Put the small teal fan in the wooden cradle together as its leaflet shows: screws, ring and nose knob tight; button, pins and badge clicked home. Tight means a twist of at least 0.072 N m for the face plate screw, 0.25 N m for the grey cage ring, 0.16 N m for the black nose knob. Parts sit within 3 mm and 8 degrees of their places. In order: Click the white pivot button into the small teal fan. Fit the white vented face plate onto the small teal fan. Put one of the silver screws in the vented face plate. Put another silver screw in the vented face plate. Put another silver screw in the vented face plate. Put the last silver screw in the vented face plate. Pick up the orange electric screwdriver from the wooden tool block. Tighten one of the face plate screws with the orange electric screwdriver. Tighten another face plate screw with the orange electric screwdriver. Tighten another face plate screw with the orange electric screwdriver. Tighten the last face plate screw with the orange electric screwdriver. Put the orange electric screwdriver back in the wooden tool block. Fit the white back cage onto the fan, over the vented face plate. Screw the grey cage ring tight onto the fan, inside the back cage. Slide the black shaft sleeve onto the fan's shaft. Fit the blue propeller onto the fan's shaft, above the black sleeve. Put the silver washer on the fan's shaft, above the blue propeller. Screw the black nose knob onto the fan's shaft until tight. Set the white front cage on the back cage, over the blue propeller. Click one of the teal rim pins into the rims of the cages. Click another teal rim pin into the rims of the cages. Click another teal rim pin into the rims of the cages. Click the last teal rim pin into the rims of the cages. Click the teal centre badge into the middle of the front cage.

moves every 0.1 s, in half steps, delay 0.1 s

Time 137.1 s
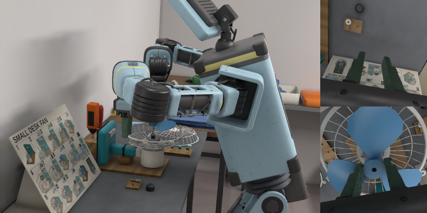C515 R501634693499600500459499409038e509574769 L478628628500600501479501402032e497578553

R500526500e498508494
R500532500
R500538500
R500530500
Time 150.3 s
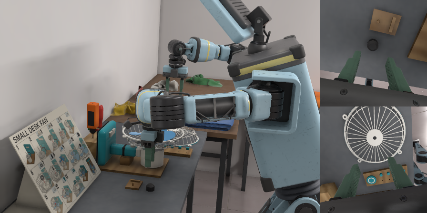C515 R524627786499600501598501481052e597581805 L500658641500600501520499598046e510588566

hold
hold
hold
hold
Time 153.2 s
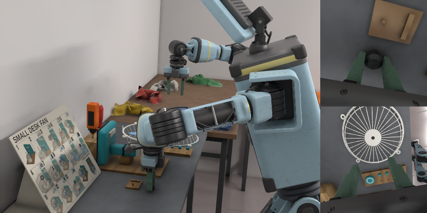C515 R523627786499600501598501481052e598581805 L500680642501600501520499598030e510600569

L501410523500488500500e490454509
L500402534500482500500e487448519
L500400540500476500500e487450530
L500400544499474498500e488452533
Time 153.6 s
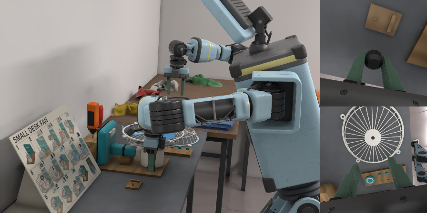C515 R523627786499600501598501481052e598581805 L501662646500600501511499599030e509591570

L500404551499472498500e487454544
L501410561500466500500e487454557
L501426575500458500500e486460572
L500440590500450500500e488466586
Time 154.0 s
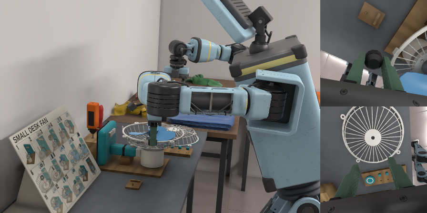C515 R523627786499600501598501481052e598581805 L501641657501600501489500599030e506581580

L501452599500444500500e492474597
L501454601500442500500e499472601
L502464596500446500500e505478593
L501468588503450501500e510480587
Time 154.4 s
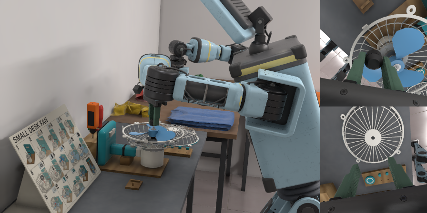C515 R523628786499600501598501481052e598581805 L501630678501600500451501587030e504574600

L501482569503460501500e510488564
L500492546501474502500
L500498525500486500500
L499500509
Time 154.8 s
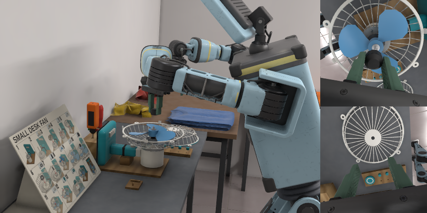C515 R523627786499600501598501481052e598581805 L502625693501600500427500568030e506571615

hold
hold
hold
L500532500501500502500
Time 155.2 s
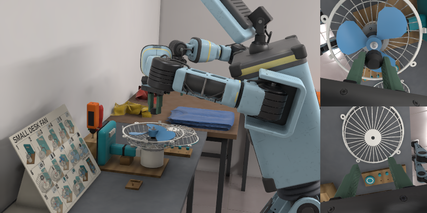C515 R523627786499600501598501481052e598581805 L502625694501600501425500567030e507571616

L500560500
L498564501
L498548501
L500534500
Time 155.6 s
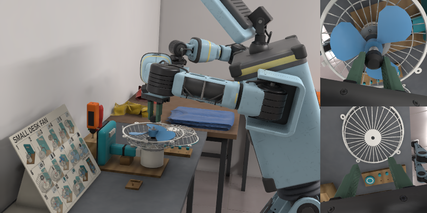C515 R523628786499600501598501481052e598581805 L501634694500600501425500567030e506576616

L502522499500508500500
L500512500500546500500e500502500
L500504500500586500500
L500502500500606500500
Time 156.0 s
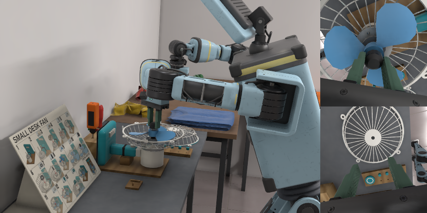C515 R523627786499600501598501481052e598581805 L501639694500600501436500576030e506579617

L500502500500610500500
L500502500501610502500e499504498
L500502500501612502500
L500502500500612500500
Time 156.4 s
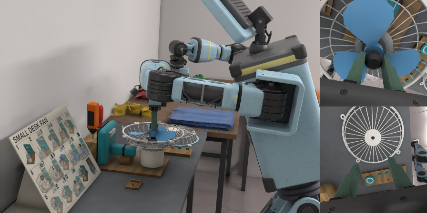C515 R523627786499600501598501481052e598581805 L502640694500600501510499600030e506580616

L500502500500610500500e499504503
L500502500500610500500
L500502500500610500500
L500502500500610500500e501502502
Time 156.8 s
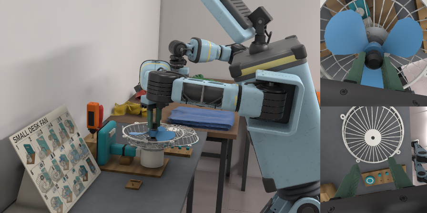C515 R523628786499600501598501481052e598581805 L501640694501600501580499560030e505581616

L501502502500610500500
L501502502500610500500
L501502502500610500500
L503502501500610500500e500500500
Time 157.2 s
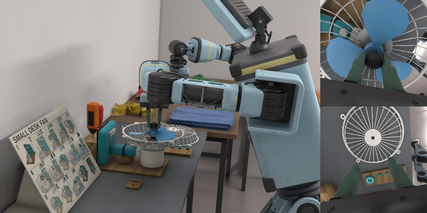C515 R523627786499600501598501481052e598581805 L501640694501600501598499482030e505583616

L503502501500610500500
L503502501500610500500
L503502501501610502500e500502500
L503502501501610502500
